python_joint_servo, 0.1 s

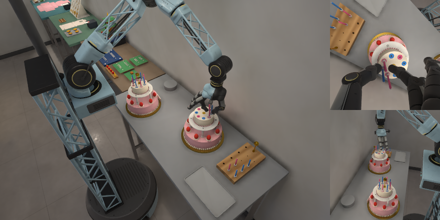R joints 2 52 -48 102 -133 -56 -17, 595 -369 264, -5 8 -100, -57 81 10, 16, tips 0 -21 175, 30 107 170, 0 19 178, -30 107 170. Torso joints 765. Camera 21 -992 1075, 32 65 -69, 86 -50 -8
arm.servo_j([0.031, 0.901, -0.837, 1.772, -2.314, -0.972, -0.296])
arm.gripper.move(0.016)
arm.move_thumb(0.000, -0.021, 0.175)
arm.move_index(0.030, 0.107, 0.170)
arm.move_middle(0.000, 0.019, 0.178)
arm.move_ring(-0.030, 0.107, 0.170)
torso.move(0.765)

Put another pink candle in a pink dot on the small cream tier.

arm.gripper.move(0.019)
arm.move_thumb(0.000, -0.022, 0.175)
arm.move_index(0.030, 0.122, 0.159)
arm.move_middle(0.000, 0.020, 0.178)
arm.move_ring(-0.030, 0.121, 0.160)
